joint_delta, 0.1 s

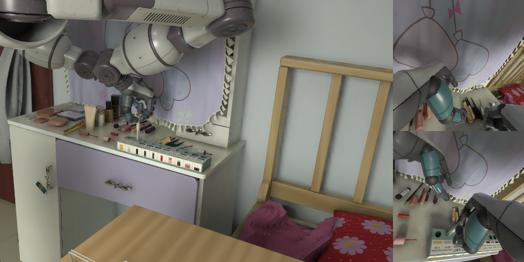R joints 112 30 -120 120 35 -84 124, 627 -48 103, 8 -2 -100, 95 -31 8, 1, tips 24 42 133, 27 70 135, 9 56 78. L joints 93 47 -99 101 41 -14 98, 736 15 139, -6 -76 -64, -100 7 0, 44, tips 21 -14 150, 21 -102 152, 9 -55 93. Torso joints 485. Base. Camera -440 -879 551, 82 46 -33, 51 -86 8

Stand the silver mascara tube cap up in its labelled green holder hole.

R500500500500500500500503t500497500i500503500m500500500 L500500500500500500500499t500499499i500500500m500500500 B500500500
